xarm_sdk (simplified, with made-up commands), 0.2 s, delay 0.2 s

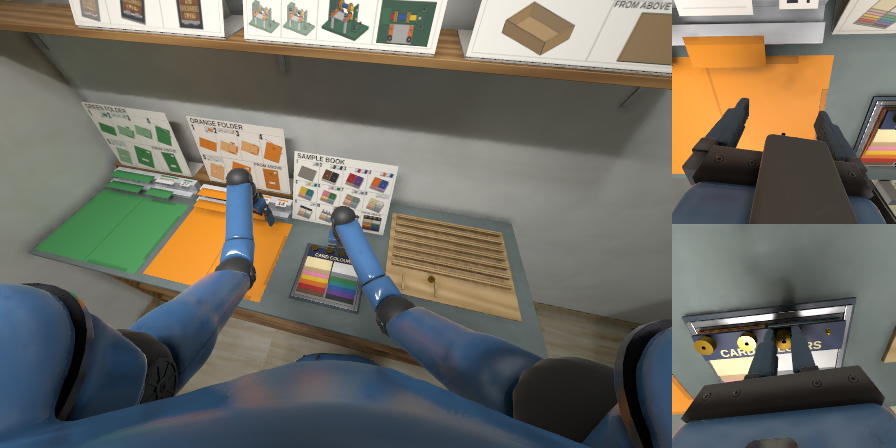R 530 5 50, 0 0 -100, -10 -99 0, 22. L 634 339 112, 8 -1 -100, -36 -93 -2, 94. Base. Camera 102 3 833, 58 3 -81, 6 -100 0
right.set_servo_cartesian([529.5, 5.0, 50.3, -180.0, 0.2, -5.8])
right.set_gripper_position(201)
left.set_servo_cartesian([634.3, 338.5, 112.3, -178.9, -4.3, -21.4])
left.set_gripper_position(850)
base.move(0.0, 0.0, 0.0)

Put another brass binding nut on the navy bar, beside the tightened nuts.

right.set_servo_cartesian([529.6, 5.8, 47.9, -180.0, 0.2, -56.8])
right.set_gripper_position(106)
left.set_servo_cartesian([634.9, 339.2, 111.5, -178.9, -4.3, -21.4])
base.move(0.0, 0.2, 0.0)
